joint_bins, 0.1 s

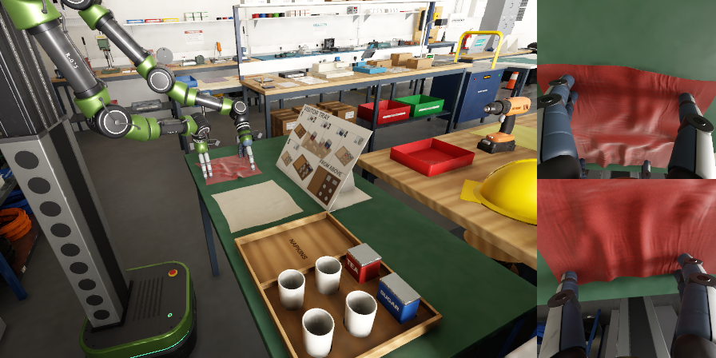R joints -37 9 69 39 -63 105, 410 107 14, 1 -1 -100, 15 -99 1, 126, tips 0 -80 144, 12 76 146, -12 75 146. L joints -3 29 40 43 -66 85, 610 128 13, 0 1 -100, 15 -99 -1, 126, tips 0 82 142, 12 -77 145, -12 -76 145. Torso joints 816. Base. Camera 441 -1106 579, 19 86 -47, 97 -24 -4

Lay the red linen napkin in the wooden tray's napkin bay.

128 128 128 128 128 128 246 128 130 128 128 128 128 128 128 128 128 128 128 128 128 128 252 128 127 129 128 129 128 128 128 128 128 128 128 128
